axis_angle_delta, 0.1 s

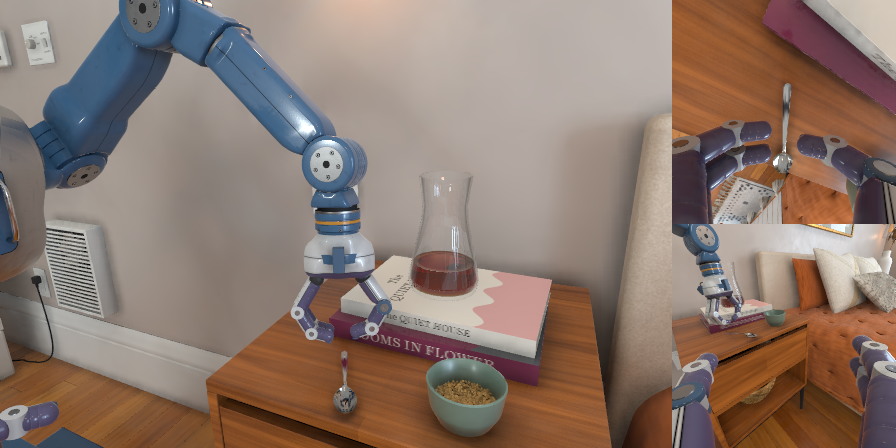R 539 -138 121, 65 74 -13, 75 -66 1, 126, tips 0 -75 146, 12 74 147, -12 74 147. L 609 221 48, 6 -13 -99, 90 43 0, 21, tips 0 20 129, 12 -18 131, -12 -18 131. Camera 844 -239 361, -44 85 -28, 89 44 -4

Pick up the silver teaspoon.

right position: 0.0 0.1 -0.1; rotation: 0.39 -0.03 0.92 0.1
left position: -0.1 0.4 -3.0; rotation: 0.52 -0.61 0.60 0.8; thumb: 0.0 0.0 0.0; index: 0.0 0.0 0.0; middle: 0.0 0.0 0.0
